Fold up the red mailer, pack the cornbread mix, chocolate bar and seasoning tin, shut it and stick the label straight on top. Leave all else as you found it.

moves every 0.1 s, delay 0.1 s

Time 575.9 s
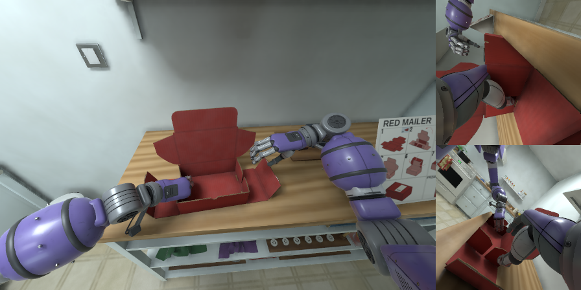C540 R538589337447585507416450477062t515508625i521585625m504585625r487586622e585585275 L467617331493570571401502488000t516461625i520446625m504447626r488449621e389574250 E496540

R513497509498499510500t500498500i500502500m500502500r500502500e500491508
R512500509498498509500t500493500i500507500m500507500r500507500e501491508
R509504508498498508500t500497500i500502500m500503500r500502500e501492507
R505510505499499507500t500492500i500507500m500508500r500507500e499496505
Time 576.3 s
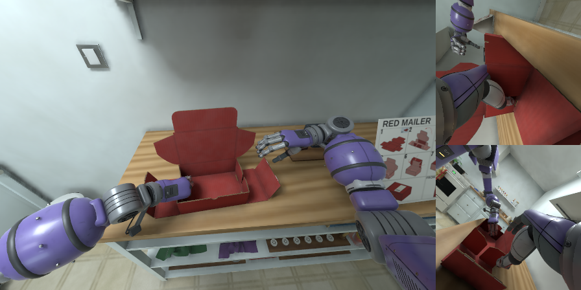C540 R543588341435576504425438477073t515503625i521591625m504591625r487591622e585581278 L467617331493569572401502488000t515460624i520446625m504447625r487449622e389574250 E496540

R502513504500500504500t500497500i500502500m500503500r500503499e497499503 L498507500502500501500
R498519502499500503500t500493500i500507500m500507500r500508499
R495524500499499503500t500497500i500503500m500503500r500503500
R494524499500499502500t500493499i500506500m500507500r500507500
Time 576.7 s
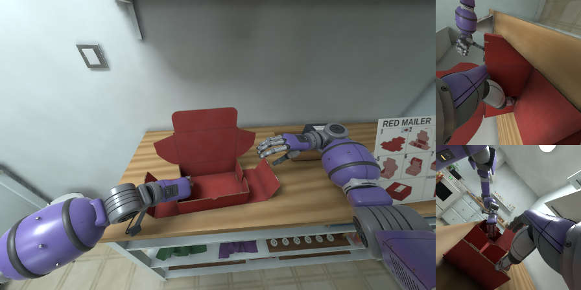C540 R544593342429571502431431477086t515496625i521597625m504597625r487598621e583581280 L467617331493570571401501488000t515460624i520446625m504447625r487449622e389574250 E496540

R493525498500499502500t500497499m500503500r500503500
R492523498499500502500t501495499i500505499m500506500r500506500
R491522499499500502500 L499507500t499490497i500506498
R491518499
